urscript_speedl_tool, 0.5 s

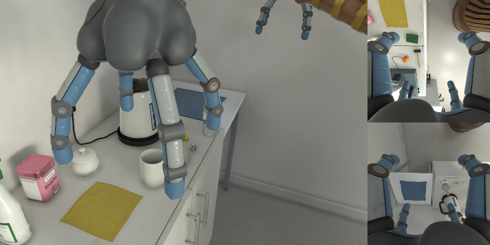R 356 199 1008, -1 100 2, -91 0 -41, 186, tips 0 -103 179, 103 0 179, 0 103 179, -103 0 179. L -46 205 312, 0 100 0, 91 0 40, 186, tips 0 103 179, 103 0 179, 0 -103 179, -103 0 179. Camera 619, 1 51 86, 100 -3 0

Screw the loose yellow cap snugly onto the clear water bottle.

speedl(in_tool([-0.004, 0.028, 0.073, -0.14, -0.47, -0.42]), a=5) # right
rq_move(49) # right
set_thumb([0.000, 0.018, 0.001]) # right
set_index([-0.019, 0.000, 0.001]) # right
set_middle([0.000, -0.019, 0.001]) # right
set_ring([0.019, 0.000, 0.001]) # right
speedl(in_tool([0.145, 0.083, 0.051, 0.01, 0.01, -0.26]), a=5) # left
rq_move(56) # left
set_thumb([0.000, -0.018, 0.001]) # left
set_index([-0.033, 0.000, 0.001]) # left
set_middle([0.000, 0.033, 0.001]) # left
set_ring([0.033, 0.000, 0.001]) # left
